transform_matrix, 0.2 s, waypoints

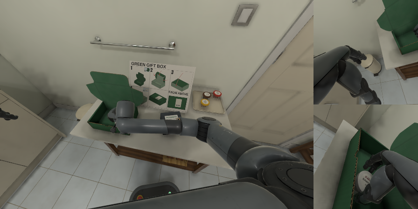R 495 166 46, 10 -4 -99, 63 77 3, 66, tips 17 5 124, 27 87 125, 6 88 125, -13 40 65. L 362 487 267, 0 0 -100, -100 0 0, 96, tips 17 13 122, 29 -106 123, 6 -107 125, -13 -40 67. Base. Head -8 48. Camera 128 -11 579, 66 -9 -74, -14 -99 0
right matrix: -0.769 0.631 0.096 0.495 0.631 0.775 -0.035 0.166 -0.097 0.034 -0.995 0.046; gripper: 0.066; thumb: 0.017 0.005 0.124; index: 0.027 0.087 0.125; middle: 0.006 0.088 0.125; ring: -0.013 0.040 0.065
left matrix: 0.000 -1.000 0.000 0.362 -1.000 0.000 0.000 0.487 0.000 0.000 -1.000 0.267; gripper: 0.096; thumb: 0.017 0.013 0.122; index: 0.029 -0.106 0.123; middle: 0.006 -0.107 0.125; ring: -0.013 -0.040 0.067
base: 0.000 0.000 0.000
head: -0.140 0.836

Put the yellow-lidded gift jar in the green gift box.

right matrix: -0.769 0.632 0.097 0.495 0.632 0.774 -0.036 0.160 -0.098 0.033 -0.995 0.087; gripper: 0.077; thumb: 0.017 -0.001 0.124; index: 0.028 0.094 0.125; middle: 0.006 0.095 0.125; ring: -0.013 0.040 0.066
left matrix: 0.000 -1.000 0.000 0.361 -1.000 0.000 0.000 0.487 0.000 0.000 -1.000 0.268
